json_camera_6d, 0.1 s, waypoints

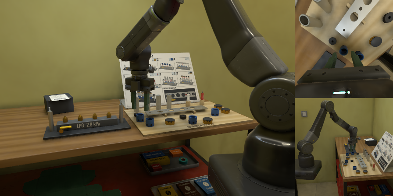R -29 37 918, 1 97 24, 89 10 -45, 47. Base. Camera 325, -1 -97 -24
{"arm": {"position": [-0.029, 0.037, 0.918], "rotation": [0.457, -0.221, 0.862, 0.890, 0.102, -0.445], "gripper": 0.047}, "base": [0.000, 0.000, 0.000]}

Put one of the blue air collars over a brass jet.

{"arm": {"position": [-0.029, 0.039, 0.920], "rotation": [0.459, -0.222, 0.860, 0.888, 0.102, -0.448], "gripper": 0.047}, "base": [0.000, 0.000, 0.000]}
